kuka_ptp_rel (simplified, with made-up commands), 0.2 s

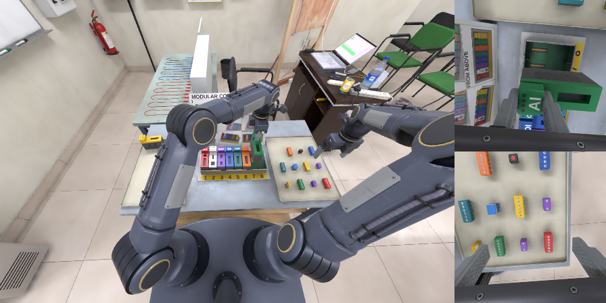R joints 24 18 -9 93 -17 59 -25, 400 -466 180, 0 0 -100, 0 -100 0, 110. L joints -39 65 4 49 -19 80 136, 510 -158 199, 0 0 -100, -100 1 0, 29. Torso joints 525. Base. Head -2 54. Camera 46 -5 729, 58 -2 -81, -4 -100 0

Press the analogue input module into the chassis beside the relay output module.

L: PTP_REL {A1 0.51, A2 1.35, A3 -0.49, A4 2.47, A5 -0.08, A6 -3.87, A7 0.39}
L: GRIP(0.2)
